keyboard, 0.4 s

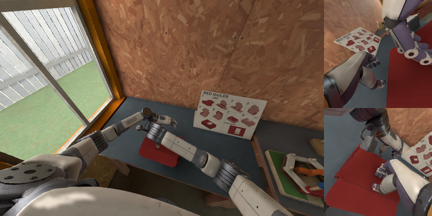R -14 628 303, -9 97 -22, 37 24 90, 25, tips 15 28 124, 21 67 125, 4 68 125, -13 70 122, -28 71 109. L 59 676 438, 37 93 -7, -93 37 -4, 52, tips 15 -13 124, 21 -80 126, 4 -80 125, -13 -81 122, -27 -83 109. Camera 749, 0 72 70, 100 0 0

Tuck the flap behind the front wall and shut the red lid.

R> a1 s2 k3 j1 z6 thumb 1 -2 0
